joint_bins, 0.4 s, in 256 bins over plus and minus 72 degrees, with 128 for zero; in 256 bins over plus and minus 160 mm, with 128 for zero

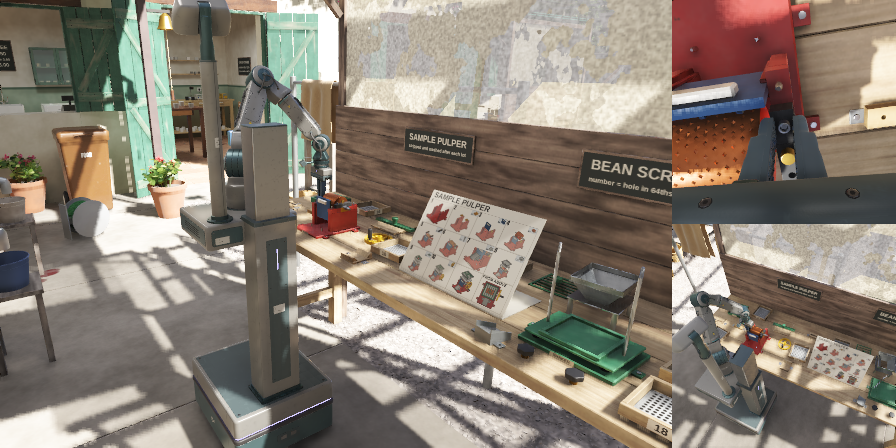R joints 38 36 -58 130 50 41 141, 90 -376 142, 1 0 -100, 100 -5 1, 14. Torso joints 569. Base. Camera -1582 694 652, 78 -54 -31, -57 -83 0

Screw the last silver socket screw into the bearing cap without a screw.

130 120 132 127 115 126 100 32 128 128 128 128
